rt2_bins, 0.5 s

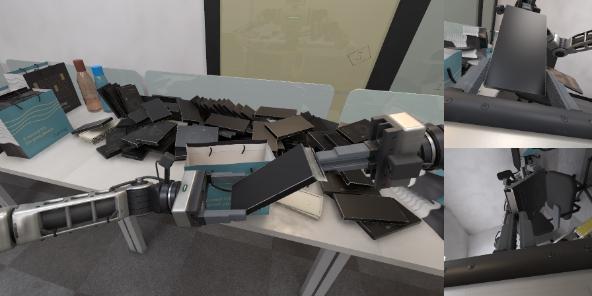R 436 -67 304, -17 95 -25, 4 -25 -97, 7. L 413 65 209, 18 -97 14, -98 -18 0, 86. Camera 125 23 526, 79 22 -58, 26 -96 0

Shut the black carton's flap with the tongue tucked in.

0 128 130 132 68 117 130 236 128 128 128 128 128 128 66
